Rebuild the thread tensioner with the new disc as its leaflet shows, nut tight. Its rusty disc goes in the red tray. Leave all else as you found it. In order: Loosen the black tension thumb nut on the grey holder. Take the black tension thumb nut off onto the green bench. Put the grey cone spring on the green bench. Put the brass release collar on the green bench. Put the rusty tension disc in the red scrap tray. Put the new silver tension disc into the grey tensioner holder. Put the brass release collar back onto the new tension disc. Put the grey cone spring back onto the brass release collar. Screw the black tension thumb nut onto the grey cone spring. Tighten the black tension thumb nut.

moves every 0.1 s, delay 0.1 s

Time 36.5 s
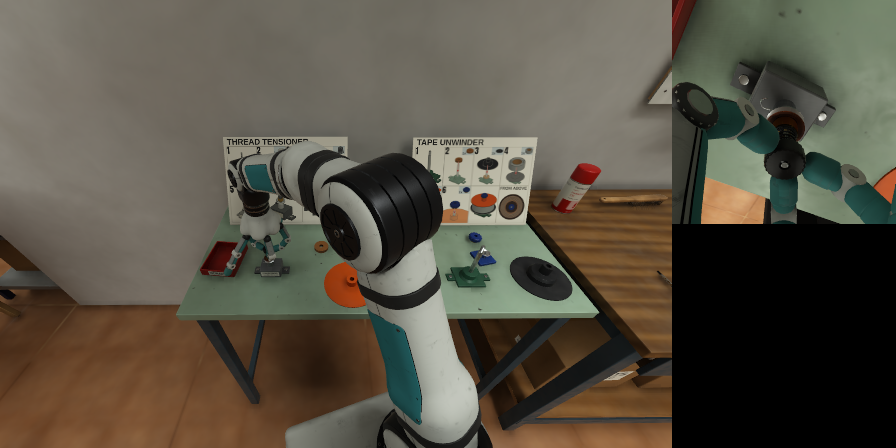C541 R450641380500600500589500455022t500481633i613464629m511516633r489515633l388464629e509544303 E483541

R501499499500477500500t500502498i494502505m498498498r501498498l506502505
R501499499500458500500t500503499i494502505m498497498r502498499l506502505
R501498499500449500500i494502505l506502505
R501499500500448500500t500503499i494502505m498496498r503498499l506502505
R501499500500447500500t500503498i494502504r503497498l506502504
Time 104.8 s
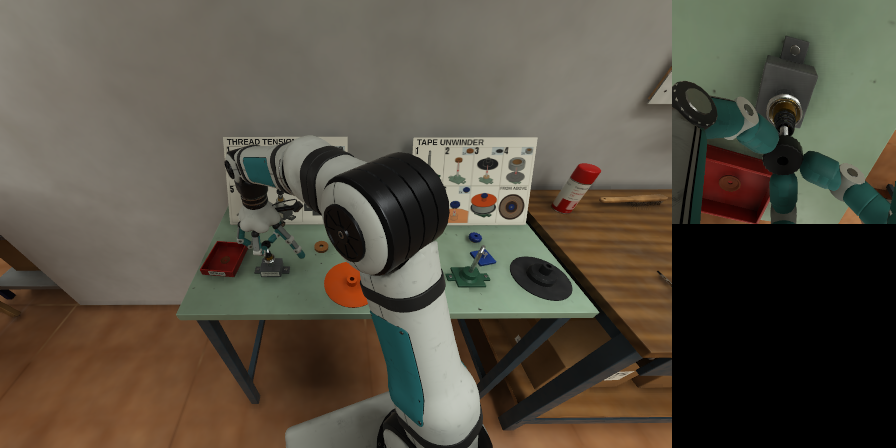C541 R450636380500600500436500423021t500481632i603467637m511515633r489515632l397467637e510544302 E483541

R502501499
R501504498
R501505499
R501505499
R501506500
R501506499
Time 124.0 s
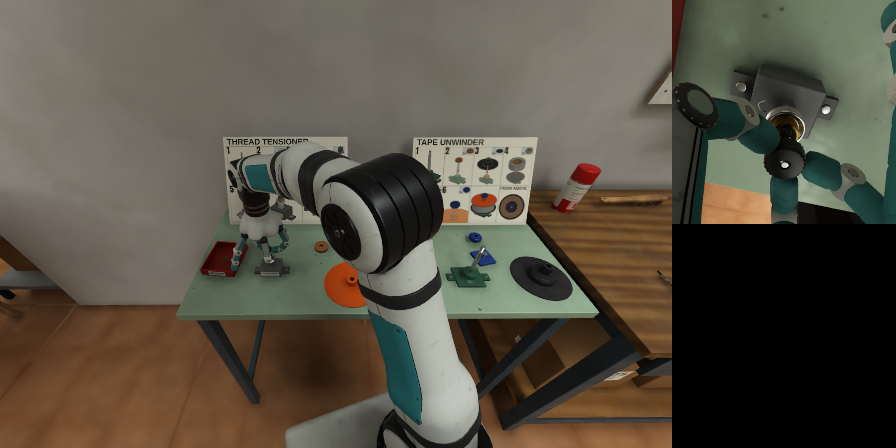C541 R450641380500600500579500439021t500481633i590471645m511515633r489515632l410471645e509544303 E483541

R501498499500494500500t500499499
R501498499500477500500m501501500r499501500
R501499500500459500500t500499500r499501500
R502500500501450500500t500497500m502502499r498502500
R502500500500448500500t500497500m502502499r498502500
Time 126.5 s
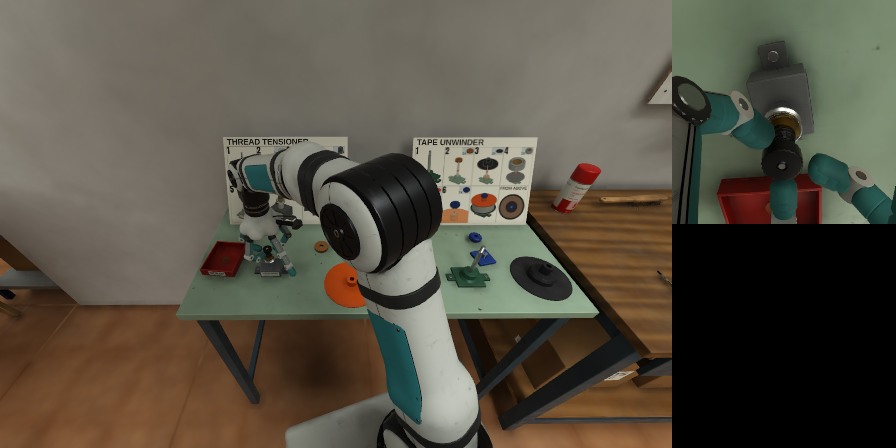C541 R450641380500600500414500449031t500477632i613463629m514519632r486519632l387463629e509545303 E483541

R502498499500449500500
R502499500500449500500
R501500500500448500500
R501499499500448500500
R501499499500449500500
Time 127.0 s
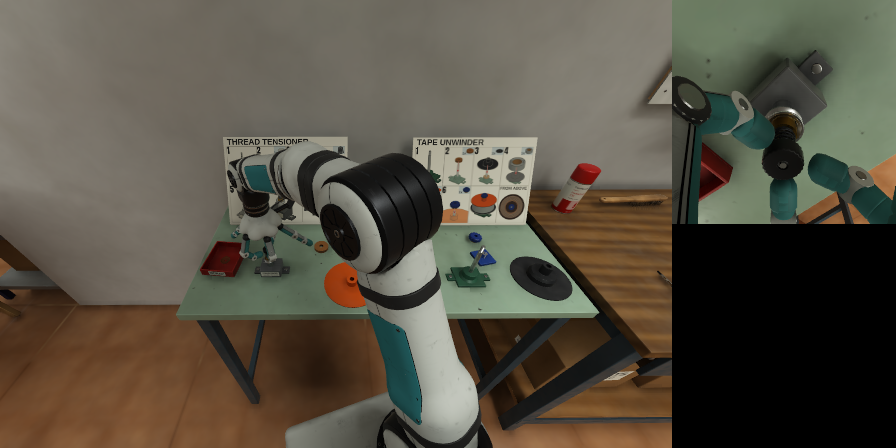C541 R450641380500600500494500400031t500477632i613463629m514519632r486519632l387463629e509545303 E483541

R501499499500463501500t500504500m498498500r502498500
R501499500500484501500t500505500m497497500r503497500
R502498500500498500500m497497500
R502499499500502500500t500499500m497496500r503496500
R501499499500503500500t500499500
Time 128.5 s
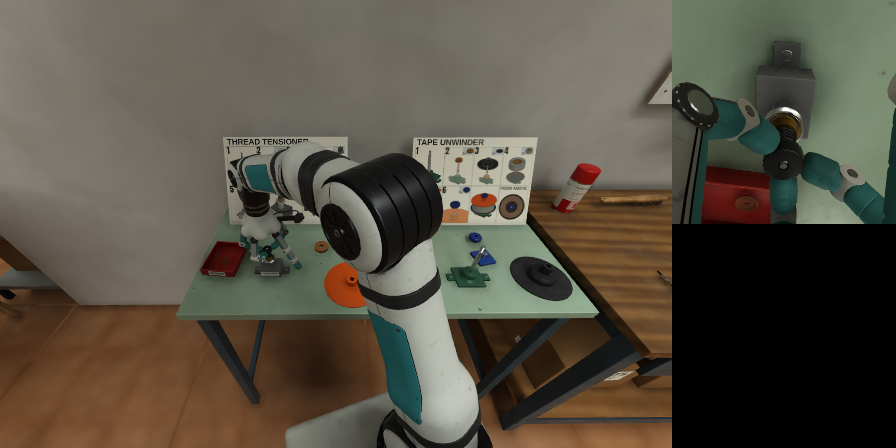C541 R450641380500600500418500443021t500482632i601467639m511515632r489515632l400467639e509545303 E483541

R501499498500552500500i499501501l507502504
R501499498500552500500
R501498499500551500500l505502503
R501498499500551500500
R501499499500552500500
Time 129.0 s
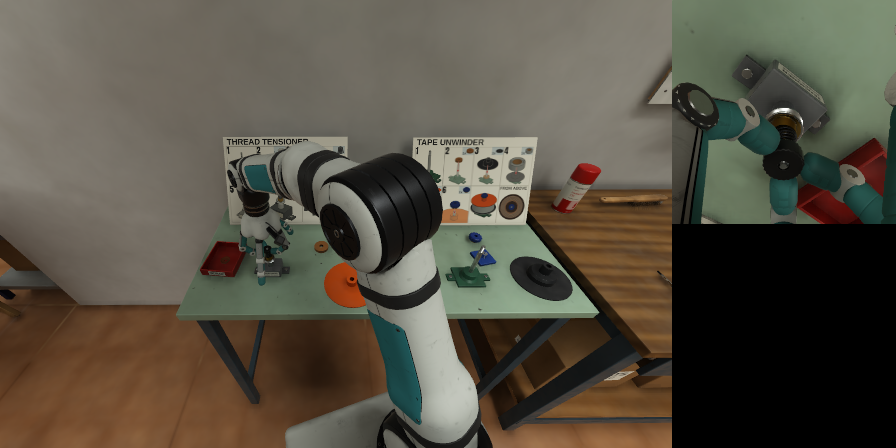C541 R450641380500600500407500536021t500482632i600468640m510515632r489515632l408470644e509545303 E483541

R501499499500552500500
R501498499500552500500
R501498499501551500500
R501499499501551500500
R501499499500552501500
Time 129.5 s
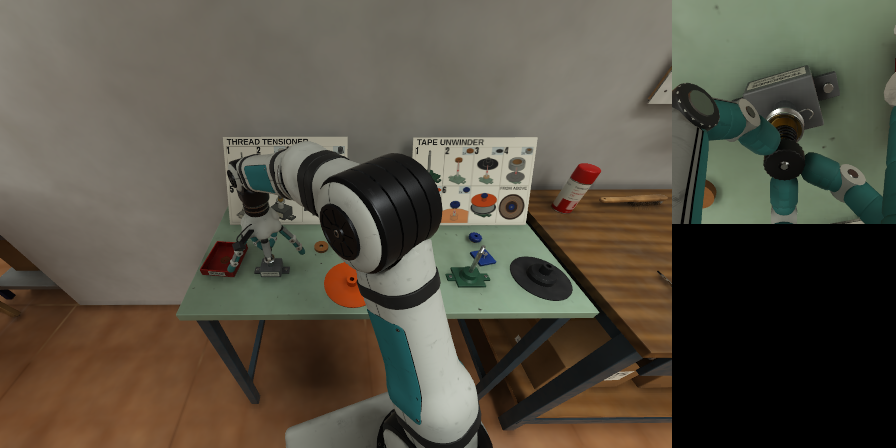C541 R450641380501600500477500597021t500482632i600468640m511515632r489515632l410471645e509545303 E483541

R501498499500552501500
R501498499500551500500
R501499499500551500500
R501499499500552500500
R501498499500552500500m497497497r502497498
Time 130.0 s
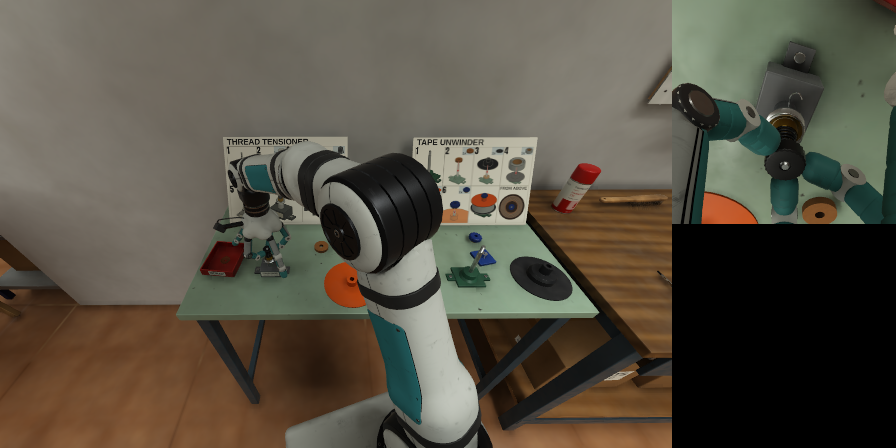C541 R450641380500600500567500574021t500482632i600468640m511515632r489516632l410471645e509545303 E483541

R501498499500551500500
R501498499501551500500
R501498499501552500500
R501498499500552500500
R501499499500552500500
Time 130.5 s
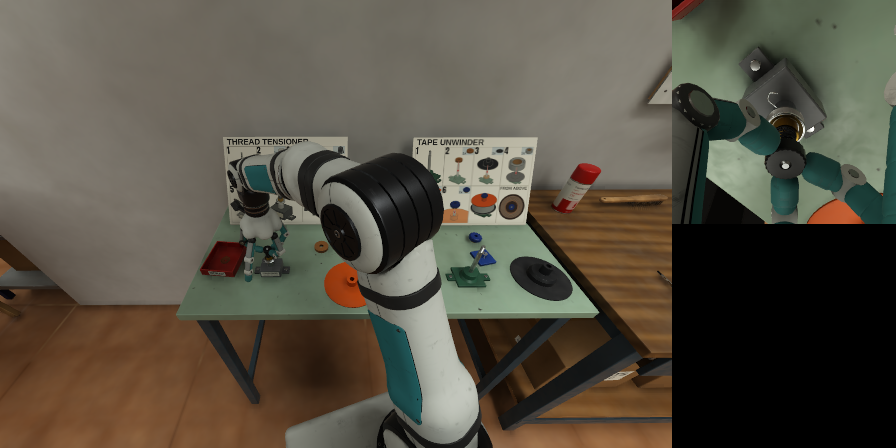C541 R450641380500600500599500486021t500482632i600468640m511515632r489515632l410471645e509544303 E483541

R501499499500545500500
R501498499500525500500
R502498499500508500500
Rt500502498r502498499
Ri501499499m497498498r501499499l499499499
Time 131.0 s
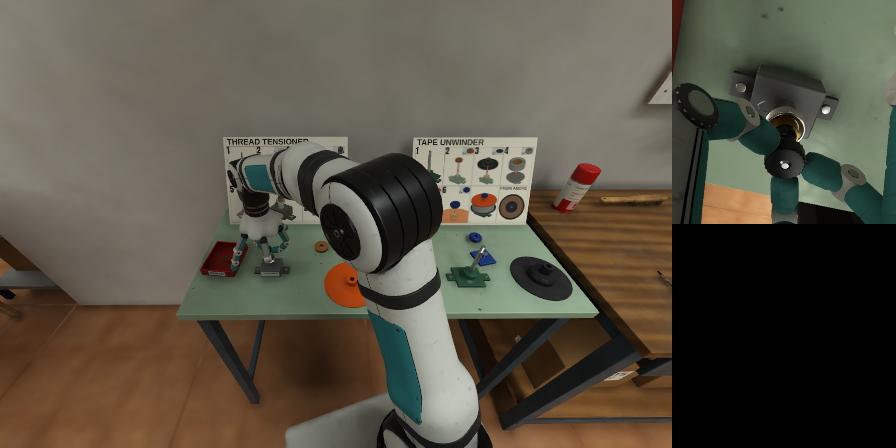C541 R450641380500600500579500438021t500482633i600468640m511515632r490515632l410471645e509545303 E483541

Rt500502499m498499499
R501498499500499500500t500501500i501500500m499500500r500500499l499500500
R501498499500498500500t500501500i501500500m501500500r499500500l500501501
R501499499t500500499m501501500r499501500l501501501
R501499499500492500500t500499499
R501499499500473500500m501501500r499502500
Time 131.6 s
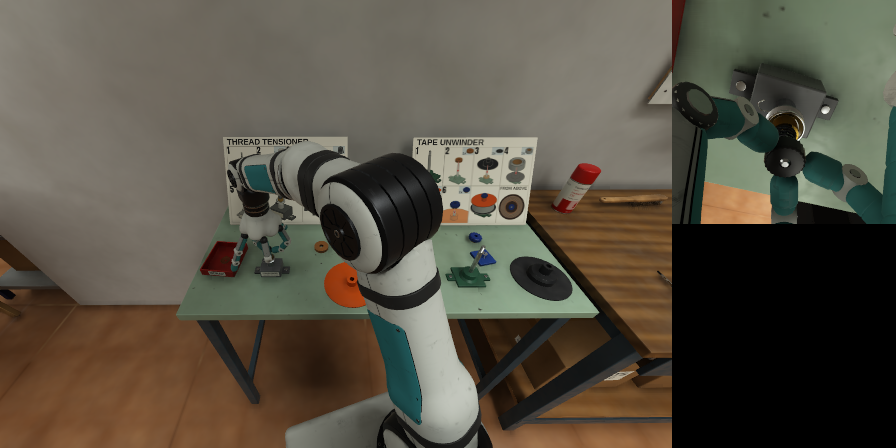C541 R450641380500600500581500441023t500480633i600468640m512516633r489516632l409471645e509545303 E483541

R501499500500456501500t500497500m502503500r498503500
R501500500500449501500r499502500
R502500500500448500500
R502500499500448500500t500499500i506498496l490496494
R501499499500449500500i508497494r499501501l485495490
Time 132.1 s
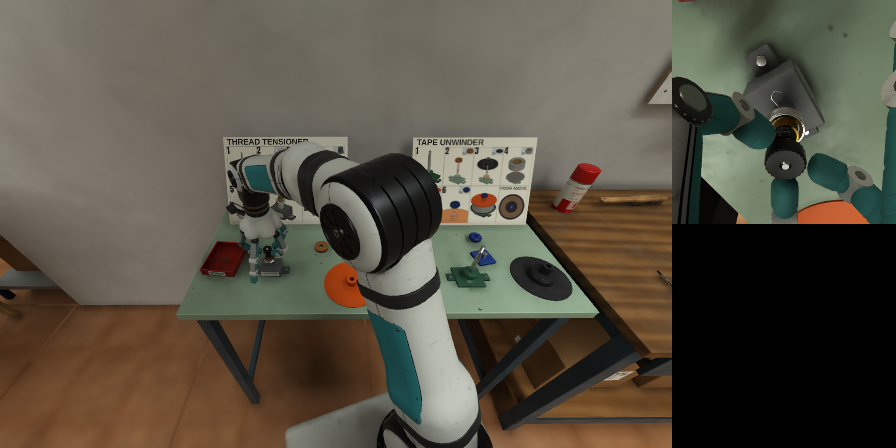C541 R450642380500600500598500521030t500477633i599468641m514519633r487518632l409471645e509545303 E483541

R501498499500449501500i506498495
R501499500500448501500i508497493l489497492
R501499500500448500500l491497492
R501499499500448500500i507498494l493497494
R501499499500448500500
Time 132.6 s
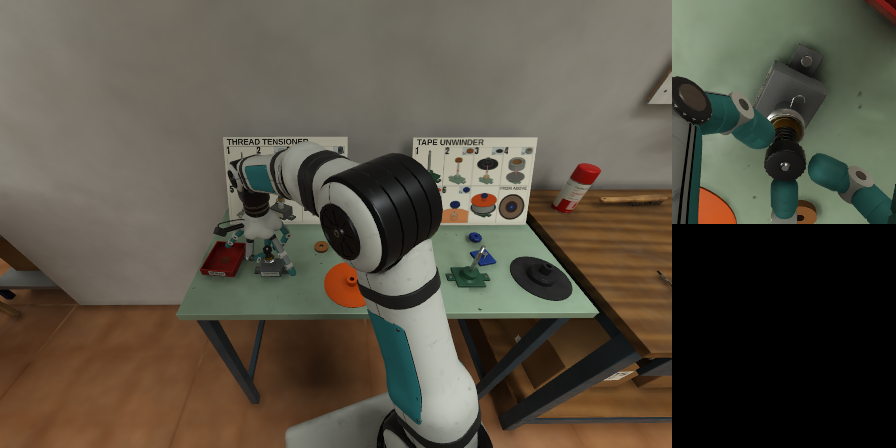C541 R450642380500600500538500593031t500477633i610464632m514519633r487519633l391465632e509545303 E483541

R502499500500449500500
R501499500500449500500l499500499
R501499499500448500500
R501499499500448501500
R501499499500449501500
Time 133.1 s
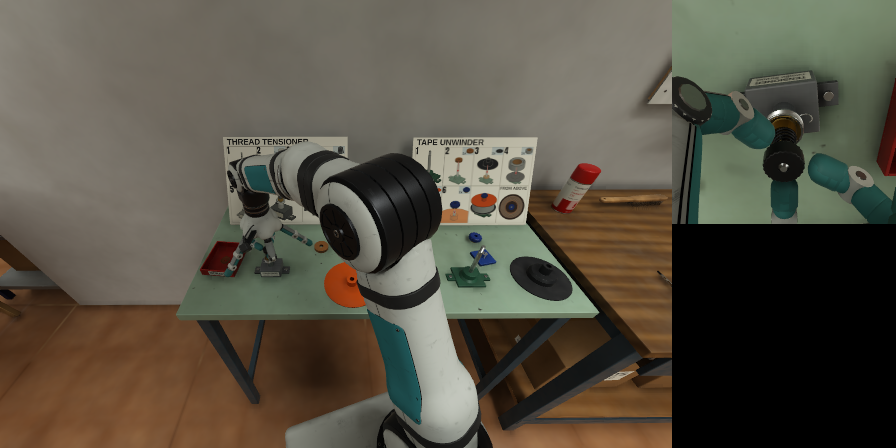C541 R450642380500600500444500583031t500477633i613463629m514519633r487519633l387463629e509545303 E483541

R501499500500449500500
R501499499501448500500
R501499499500448500500
R502498499500449500500
R502499500500449500500
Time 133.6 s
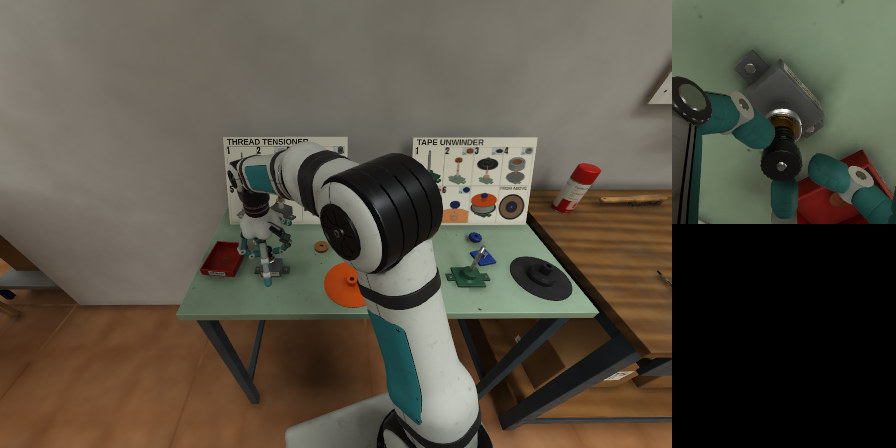C541 R450642380500600500400500501031t500477633i613463629m514519633r487519633l387463629e509545303 E483541

R501499500500448500500
R501499499500448500500
R501499499501448500500
R501499499501449501500
R501499499500449500500
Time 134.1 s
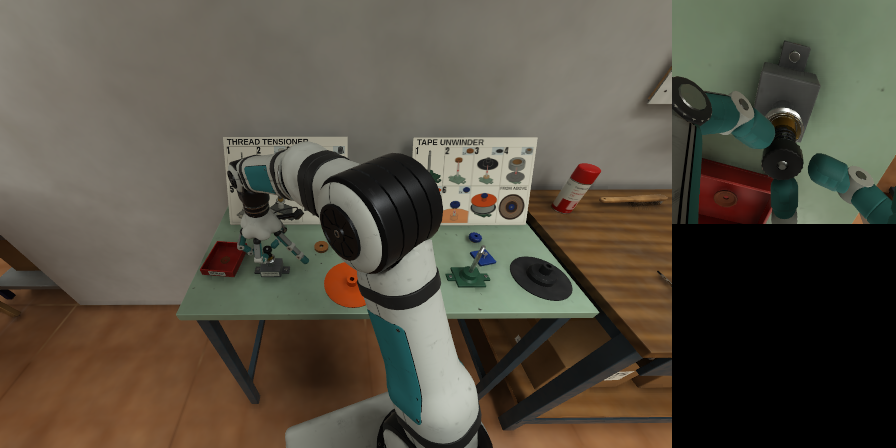C541 R450642380500600500443500418031t500477633i613463629m514519633r487519633l387463629e509545303 E483541

R502499500500448500500
R501499500500448500500
R501498499500450500500t500501500m499499500r500499500
R501499499500467500500t500505500m497496500r502496500
Rr503496500
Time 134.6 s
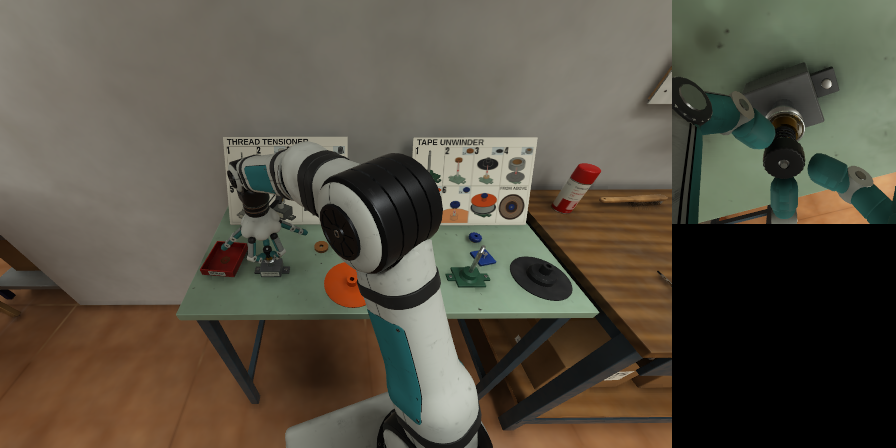C541 R450641380500600500535500406028t500479633i613463629m513518633r487518633l387463629e509545303 E483541

Rt500505500m497496500r503496500
R501499499500502500500t500500499m500500499r500500499
R502499499500503500500t500503497i499500501m498498498r501498498l502501502
R502499499500504500500t500507495i496501504m496495496r503496496l506502505
R501498499500519501500t500509494i493502506m495493495r505494495
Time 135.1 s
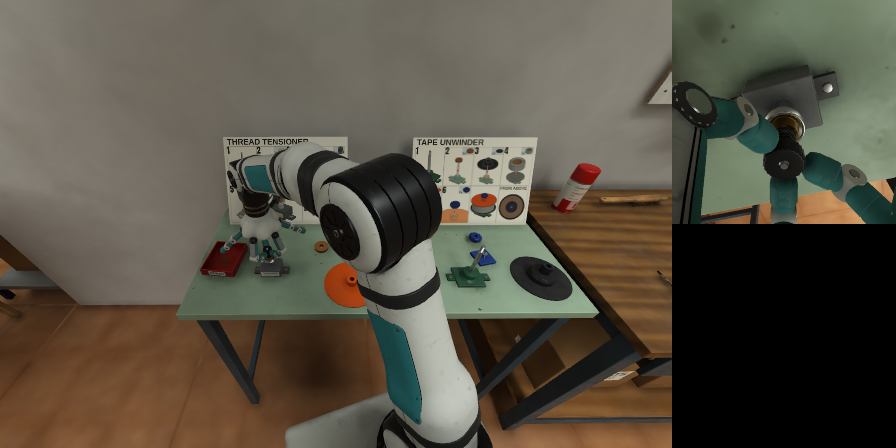C541 R450642380500600500534500406022t500481632i613464630m511515632r489515632l388464630e509545303 E483541

R501498499500538501500i493502506l506502505
R502498499500549500500t500509494i494502505r504494496l506502505
R502498499500552500500i494502505l506502505
R501498499500552500500i494502505l506502504
R501498498500552500500r505494496l506502504
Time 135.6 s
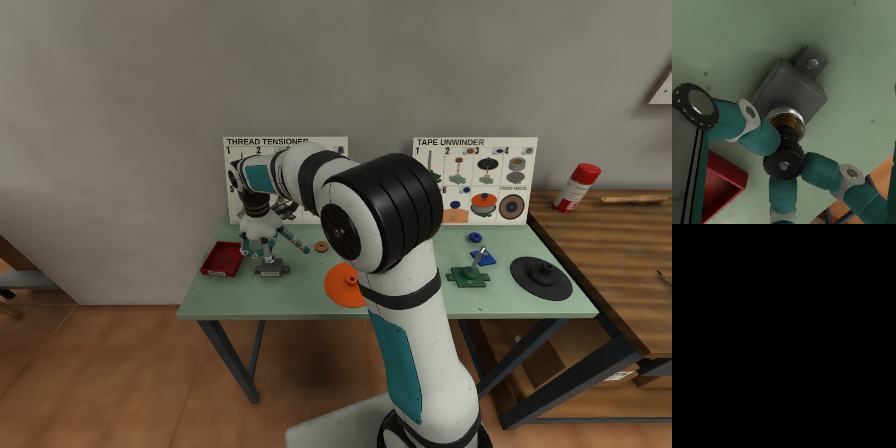C541 R450642380500600500459500409020t500482632i603466638m510514632r489514631l397467638e509545303 E483541

R501498498500552500500l507502504
R502498498500552500500l507502504
R501498498500551500500r505494495l507502504
R501498498500551500500l506502503
R501498498500552500500
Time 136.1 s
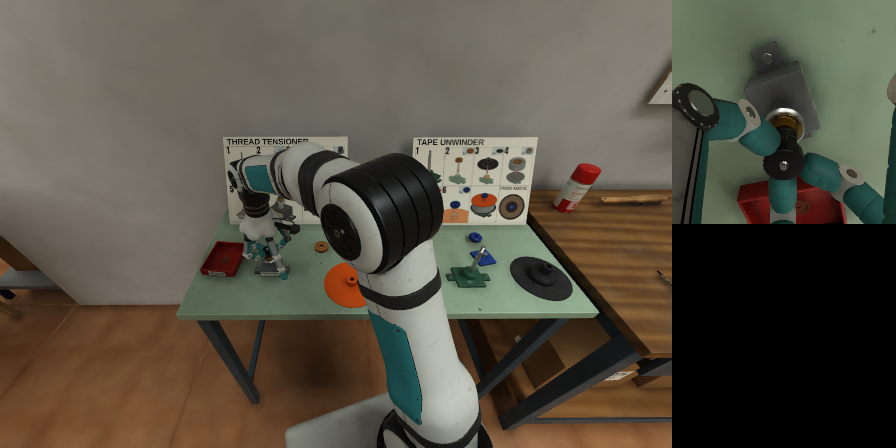C541 R450642380500600500401500483020t500482632i600468640m510515632r489514632l407470643e509544303 E483541

R501498498500552500500
R501498498500552500500
R501498498500552501500
R501498498500551501500
R501498498500551500500
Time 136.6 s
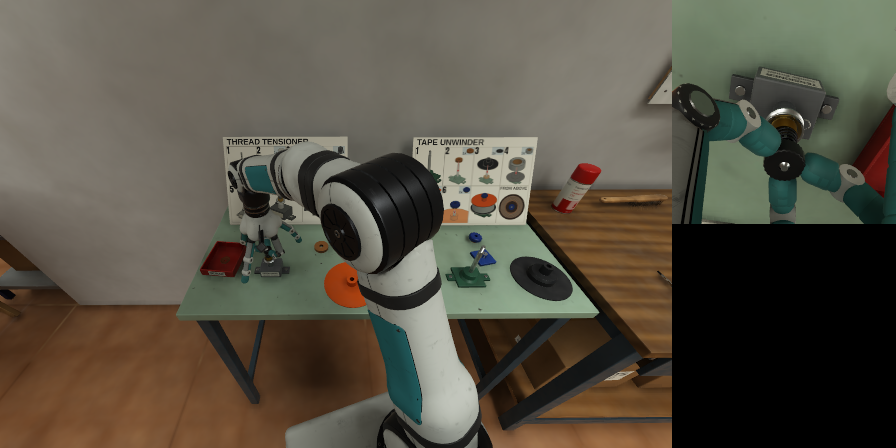C541 R451642380500600500431500572020t500483632i600468640m510515632r489514632l410471645e509544303 E483541

R501498499500552500500t500507495m496493495r506494494l501500501
R500498499500552500500
R500498499500552501500
R500498499500552501500
R500498499500552500500
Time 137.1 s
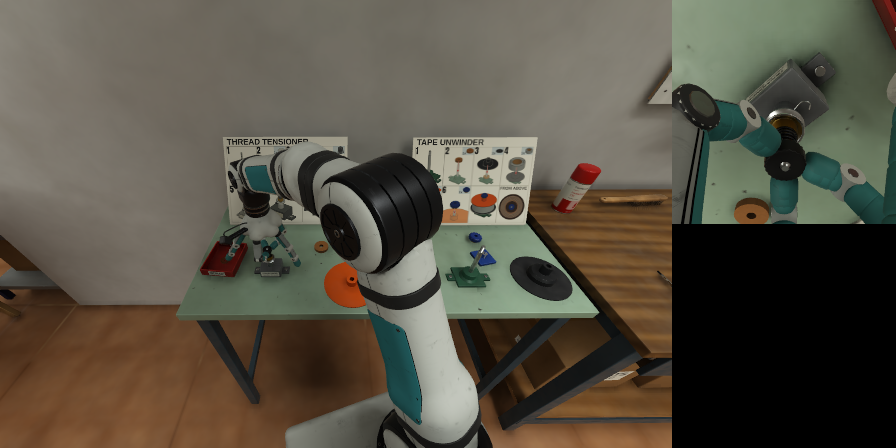C541 R451642380500600500521500598020t500483632i600468640m511515632r490515632l411471645e509545303 E483541

R500498499500551500500
R501498499500551500500
R501498499500552500500
R501498499500552500500m493495495r503492494
R501498499500549500500
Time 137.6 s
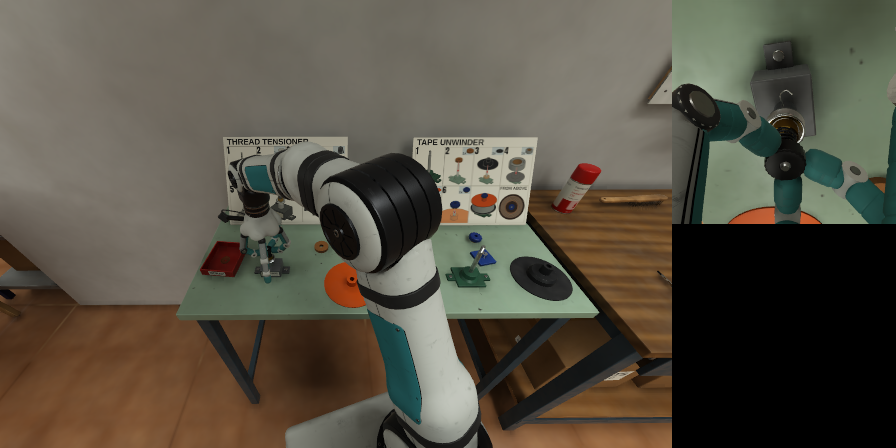C541 R450642380500600500596500529020t500483632i600468640m513513632r492516631l411471645e509545303 E483541

R501498499501544500500
R501498499501541500500t500506496m492497496r500492496
R501498499500540500500t500504497m493498497r499493497
R501498499500537500500t500506496m492498496r499492496
R501498499500531500500m491497495r499491495
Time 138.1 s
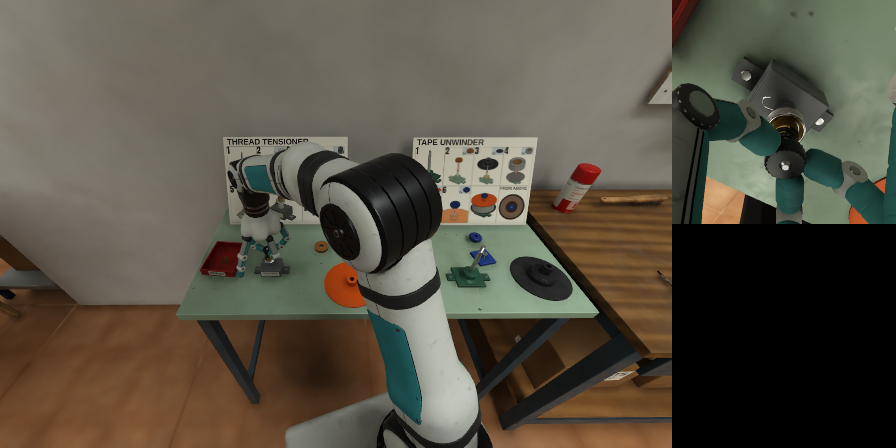C541 R450642380500600500592500460020t500482632i600468640m513513632r493516631l411471645e509545303 E483541

R501498499500521500500t500508495r500490495
hold
hold
Rr502493496
Rt500504498m497498498r501496498
R501499499500499500500t500499500m500499500r500499500
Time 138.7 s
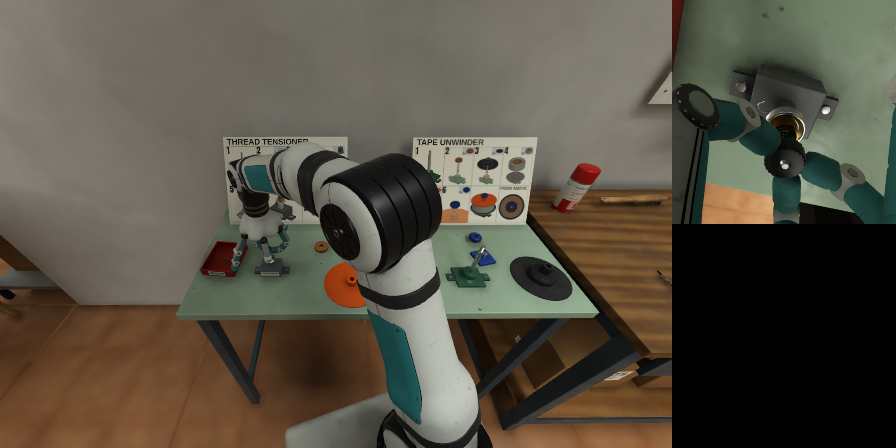C541 R450642380500600500579500439019t500482632i600468640m511514632r491515631l411471645e509545303 E483541

Rm501500500r499500500
R501498500500498500500m500501500r499501500
R501492500t500499499
R502484499m500502499r499501499
R503472497t500494500i502499499m503504499r496504500l497499498
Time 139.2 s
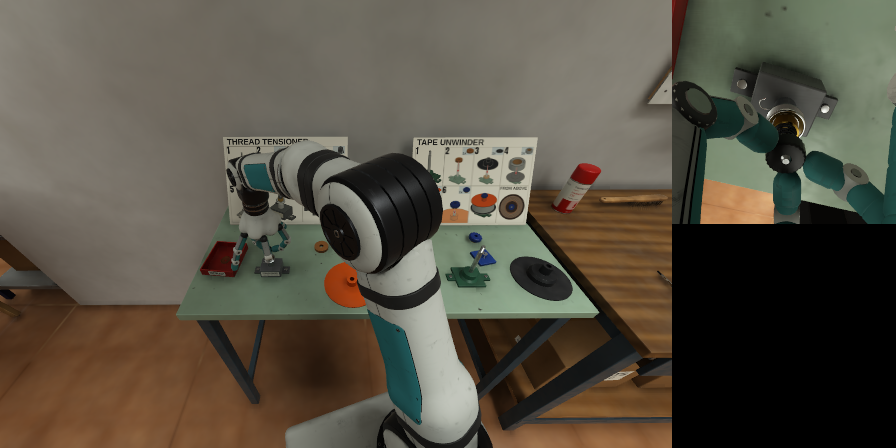C541 R450640380500600500581499441023t500480632i600468640m512516633r491516632l411471645e509545303 E483541

R505465495t500491501i507498494m505507500r493507501l487496493
R511463488t500491500i506498495m505507500r493507501l482494489
R517465480l484495489
R520467475i511497491l491497492
R519470475l494498494
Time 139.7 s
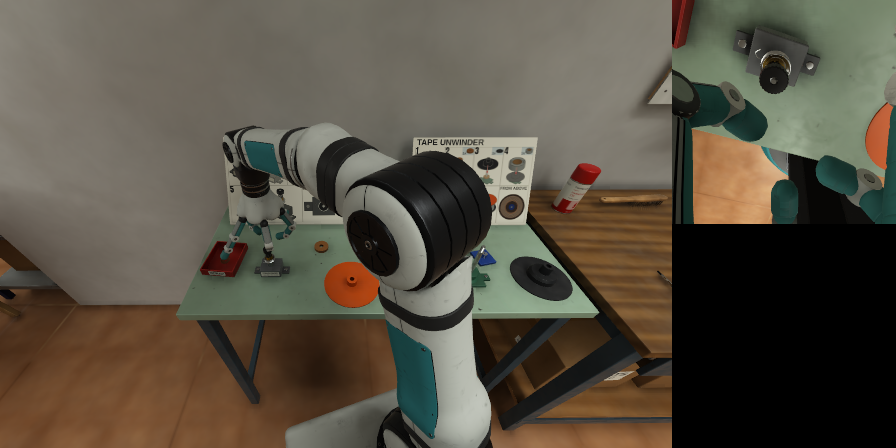C541 R455622373500600500581500441043t500470632i602467638m518523632r483524632l393465635e515540295 E483541

R517475479500500500500i508497493r499501500l496499497
R514480483i504499496
R510486489
R506492493i502499498l497499497
R503496497
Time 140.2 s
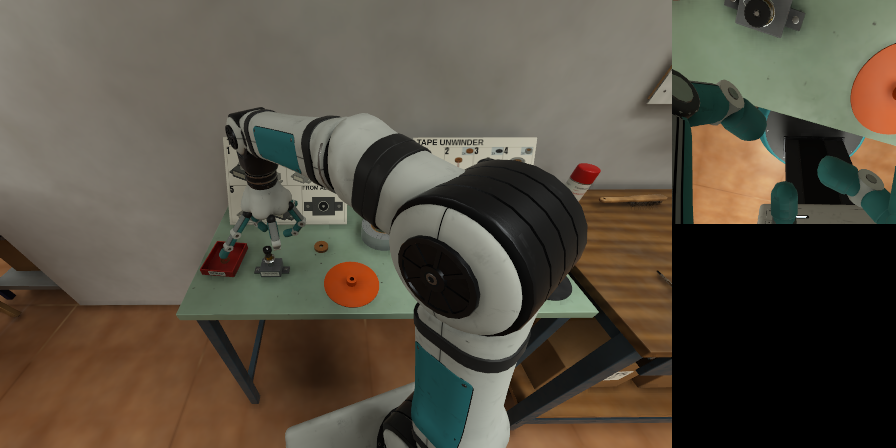C541 R462611364500600500581500441045t500470632i610465632m518524632r482525632l389464631e523536284 E483541

hold
Ri501500499
hold
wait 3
R502500499
hold
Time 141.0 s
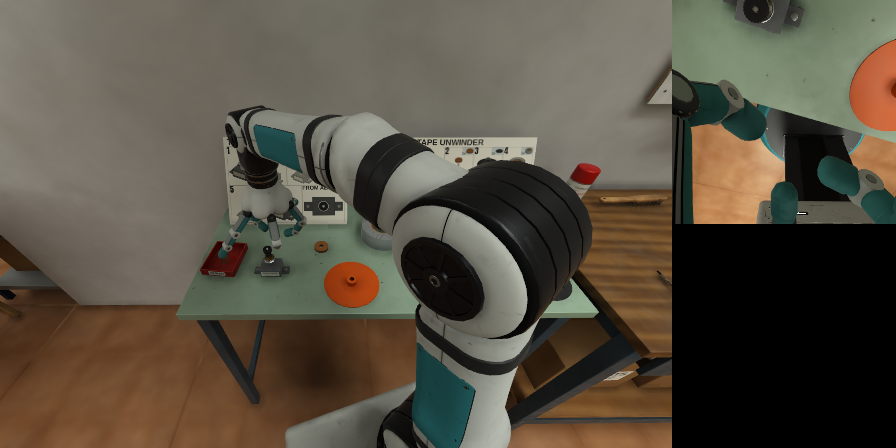C541 R462611364500600500581500441045t500470632i613464629m518524632r482525632l387463629e524536283 E483541

hold
R501499500
hold
hold
hold
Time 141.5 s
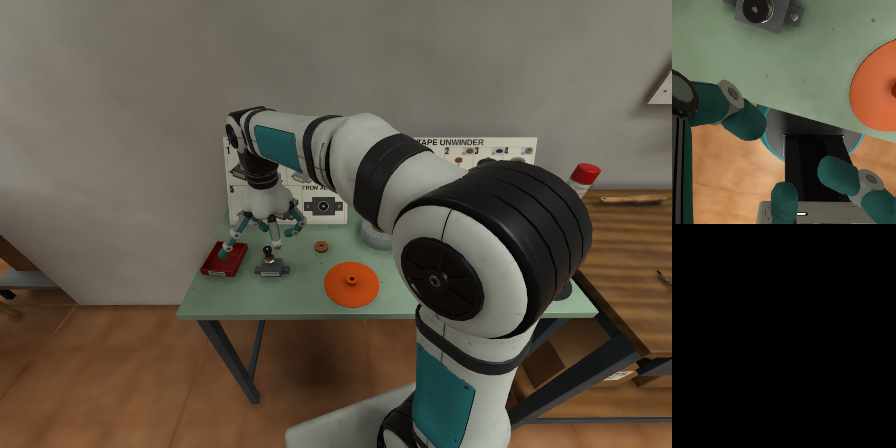C541 R462611364500600500581500441045t500470632i613464629m518524632r482525632l387463629e524536283 E483541

hold
hold
hold
hold
hold
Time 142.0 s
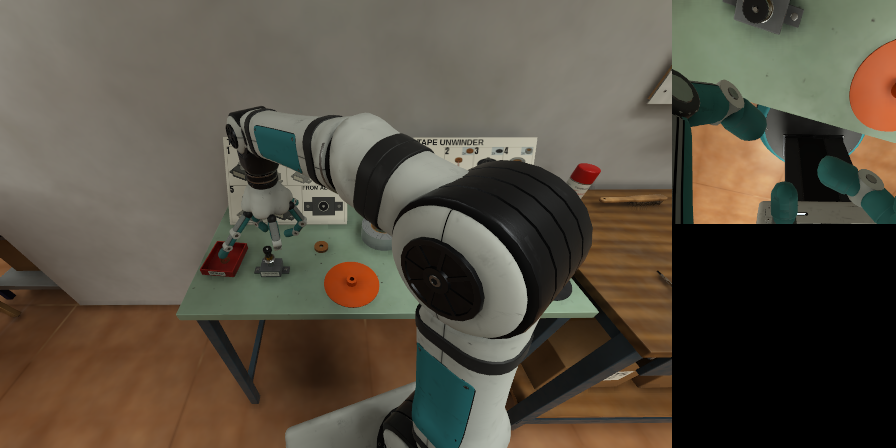C541 R462611364500600500581500441045t500470632i613464629m518524632r482525632l387463629e524536283 E483541

done
